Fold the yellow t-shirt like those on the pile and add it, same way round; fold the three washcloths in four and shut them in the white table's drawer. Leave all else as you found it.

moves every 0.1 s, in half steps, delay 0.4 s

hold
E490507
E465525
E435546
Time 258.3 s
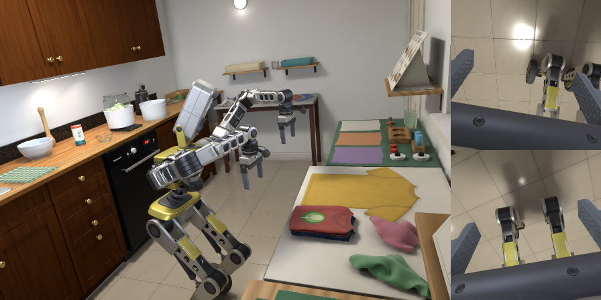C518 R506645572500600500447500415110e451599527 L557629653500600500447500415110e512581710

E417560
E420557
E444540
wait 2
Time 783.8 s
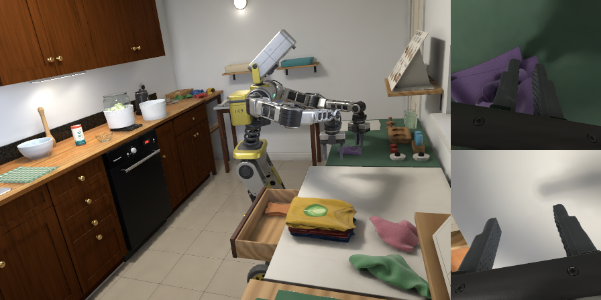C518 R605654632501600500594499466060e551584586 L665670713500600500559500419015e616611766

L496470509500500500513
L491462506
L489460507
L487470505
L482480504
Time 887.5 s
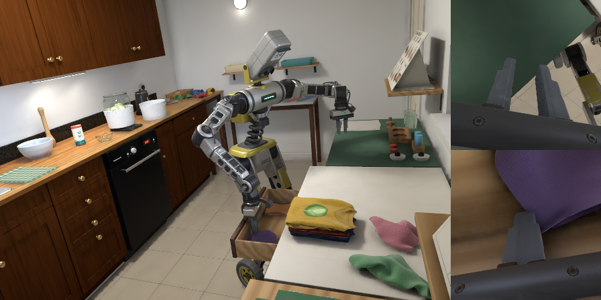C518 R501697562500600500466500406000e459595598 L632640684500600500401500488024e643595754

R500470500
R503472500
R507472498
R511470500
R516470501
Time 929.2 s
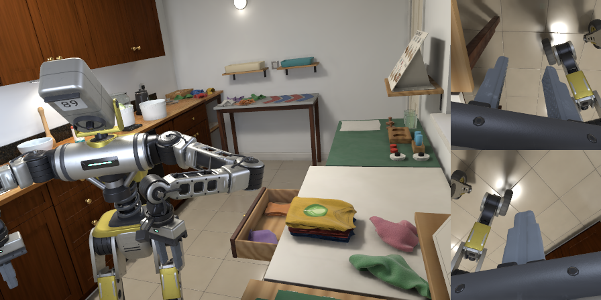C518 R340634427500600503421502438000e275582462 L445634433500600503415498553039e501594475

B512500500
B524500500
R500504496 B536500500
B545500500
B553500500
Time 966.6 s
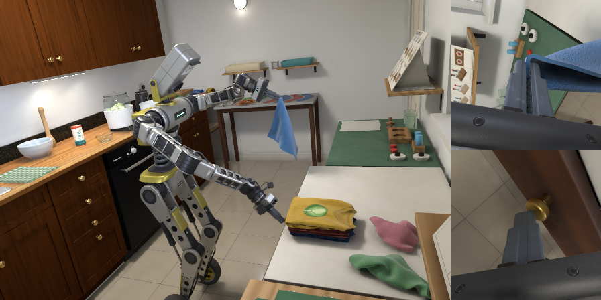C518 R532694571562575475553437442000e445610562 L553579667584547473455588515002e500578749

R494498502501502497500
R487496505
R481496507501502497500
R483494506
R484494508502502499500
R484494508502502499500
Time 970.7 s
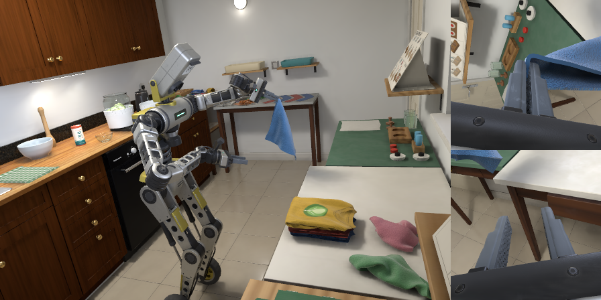C518 R501637622592533519520500402035e417616548 L550578659586551496449586503002e507574730

R508478533502504495509 L496500495498494501500
R507482531501502496500 L496500495499494503500
R507482531501502496500 L498498494501494502500
R507484530501502496500 L498498494500494500500e501490491
R506486528501502496500 L498500494e499484492
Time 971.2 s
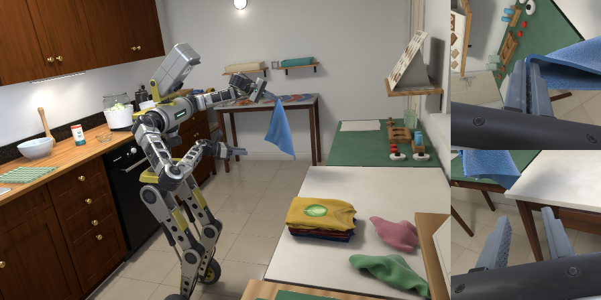C518 R503629632595526516516500401035e427621556 L549578657586551501449586500002e508574725

R505486526501502496500 L499500496498496501500e499486492
R507486525501502496500 L499500496499496503500e499486492
R508488523501502496500 L499500496501496502500e499484496
R506490521501502497500 L499498496500496500500e498482494
R506490521501502497500 L498498494e498484494
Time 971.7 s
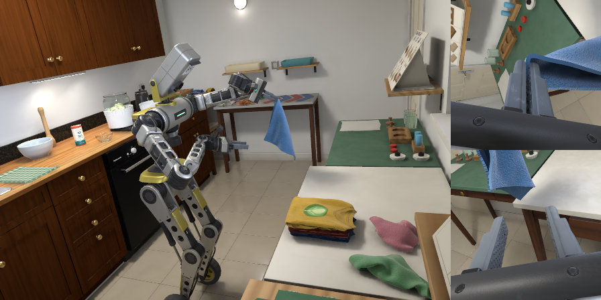C518 R505625640596522514514500401044e434625564 L548578656585552505448585497002e508571722

R507490519501502496506 L499500496498496501500e498484494
R507490519501502496500 L499500498e498486494
R506494517 L499500496500498500500e499488496
R504496511 L497500499e499492496
hold
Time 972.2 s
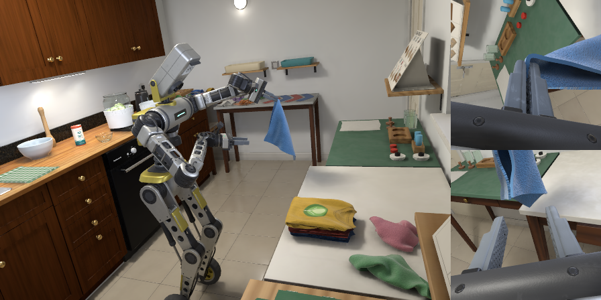C518 R507622647597519512512500401044e439627571 L548577655585553507448585495002e508567720

hold
hold
hold
hold
hold
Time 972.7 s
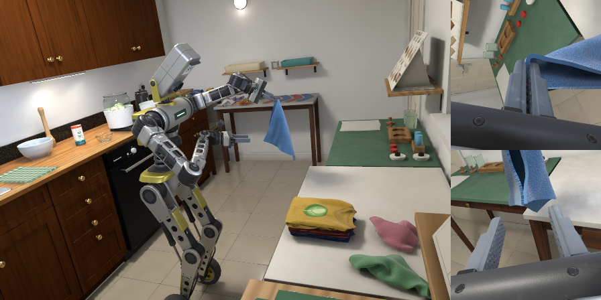C518 R508620650598517511511500401050e441627575 L548578654584553509447585495002e507565720

hold
L502500499
hold
hold
hold
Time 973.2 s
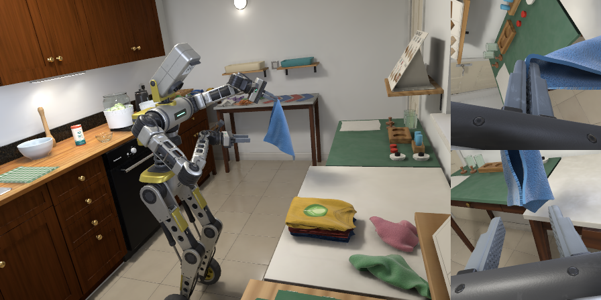C518 R508620650598517511511500401050e441627575 L548577654584553509448585495002e507565720

hold
hold
hold
hold
hold
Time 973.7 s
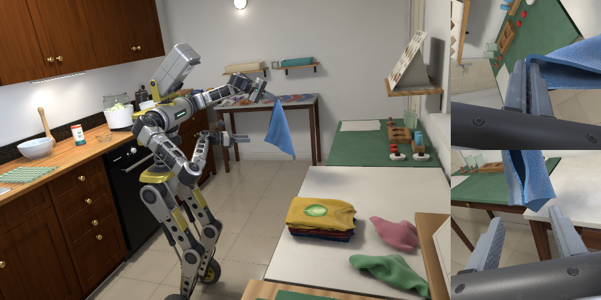C518 R508620650598517511511500401050e441627575 L548577654584553509448585495002e507565720

hold
hold
hold
R504494499499502498500
R508488497501502497500
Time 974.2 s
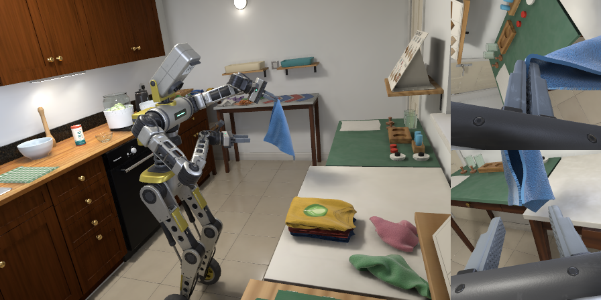C518 R508620650598517511511500401050e441627575 L548577654584553509447585495002e507565720

R511484496501500497500
R513484495
R515484495501500496500
R517482494
R519478493501500496500e510484492
R521476492500500494500e510482492
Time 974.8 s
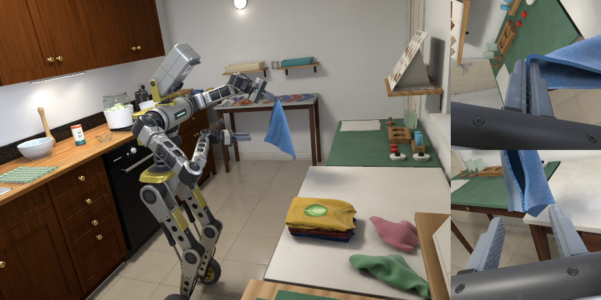C518 R510618650598516511511500401050e442627575 L548577654584553509448585495002e507565720

R524478491500500494500e508486493
R526478490501500496500e509488495
R529480492502500495500e507488495
R531480491502500493500e508488497
R534482494500500494500e511488500
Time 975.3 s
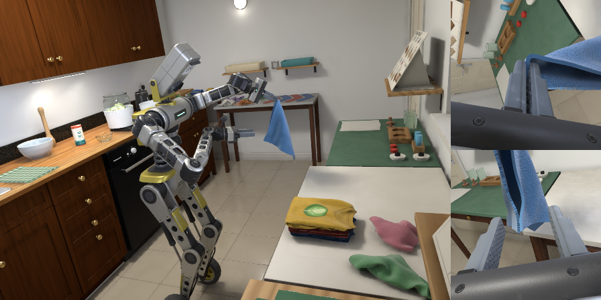C518 R515612647599511510511500401050e444623574 L548577654584553509448585495002e507564720

R537486501501500496500e513488506
R538488505501500496500
R539492507501500496500
R534494507
R532498505
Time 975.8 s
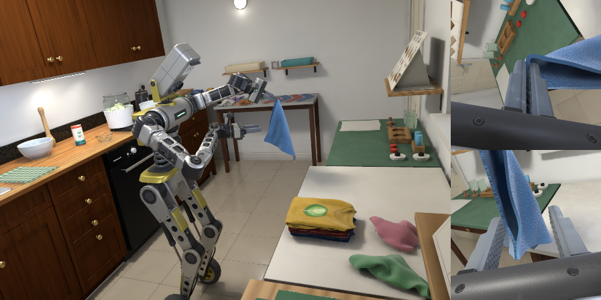C518 R524607645599506510510500401050e446620573 L548577654584553509448585495002e507565720

R529500504
R525500504
R520500501
R518500502
R518500502
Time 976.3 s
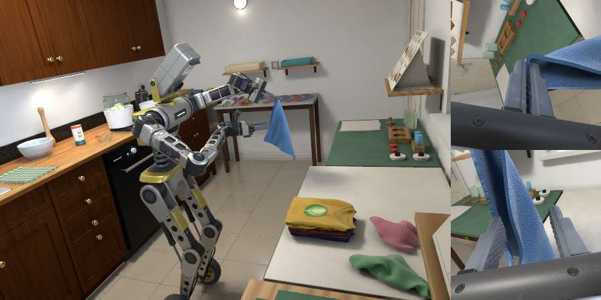C518 R533605647599503510510500401050e450618576 L548577654584553509448585495002e507564720

R515502501
hold
R503500501
hold
R500500500
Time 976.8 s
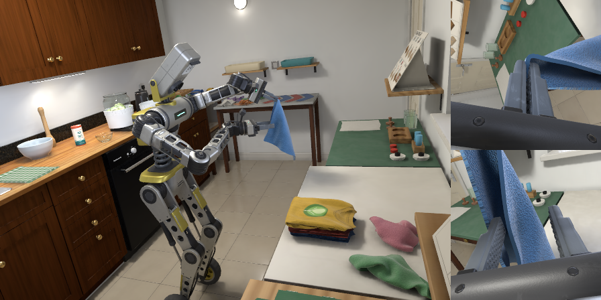C518 R539605647599503510510500401050e452617579 L548577654584553509448585495002e507564720

hold
hold
hold
R497500499
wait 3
R500506500e503496497
R500512500
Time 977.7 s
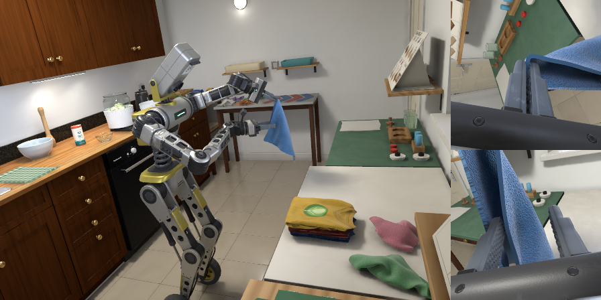C518 R540605647599503510510500401050e452617579 L548577654584553509447585495002e507564720

R497516499499500503500
R496520499499500504500
R496522499499500504500
R496526499500500506500
R494530500498498507500
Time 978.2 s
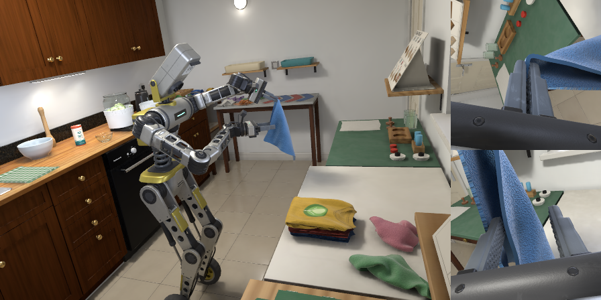C518 R540607647599504510510500401050e452617578 L548577654584553509447585495002e507565720

R492532501498498507500
R491532499500500506500
R491532499500500506500
R491530499498500507500e494504496
R491526499e496502495
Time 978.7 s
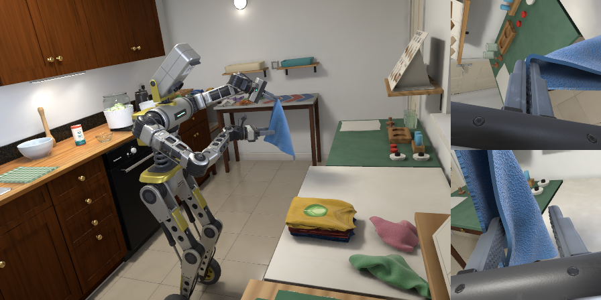C518 R538613647599509511511500401050e450619578 L548577654584553509448585495002e507565720

R491522499499500504500
R491520499499500504500
R493516498
R496512499499500503500
R498506501
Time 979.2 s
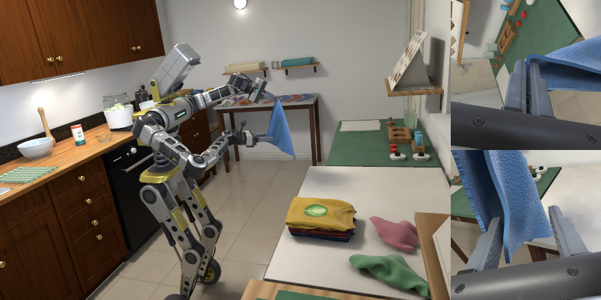C518 R536621647598514511511500401050e448621577 L548577654584553509448585495002e507565720

hold
R500500500
hold
R500500500500500500486
R498502507
R498504513500500500477
R497504516
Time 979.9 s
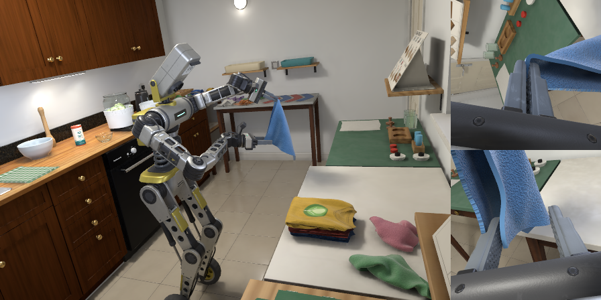C518 R534625647598517511511500401050e447623577 L548577654584553509448585495002e507565720

R497504516500500500478
R498502518
R499502520
R498500513
hold
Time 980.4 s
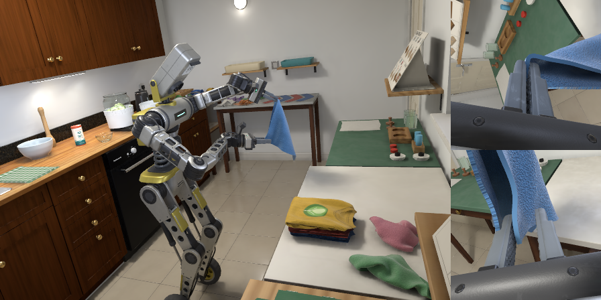C518 R534626649598517511511500401007e448623579 L548577654584553509448585495002e507565720

hold
hold
hold
hold
hold
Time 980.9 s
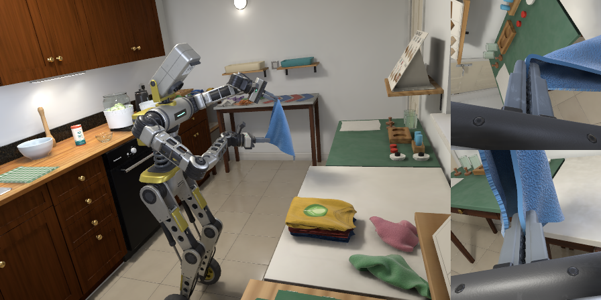C518 R534626653598517511511499401003e449624582 L548577654584553509447585495002e507565719

R497500497499498503500 L499502503499502503500
R492498495495494504500 L496504506496504506500e497492514
R492496495494492507500 L495504508496506508500
R492496495492492507500 L492504507496506508500e494488524
R491496493492492507500 L493506509495506510500
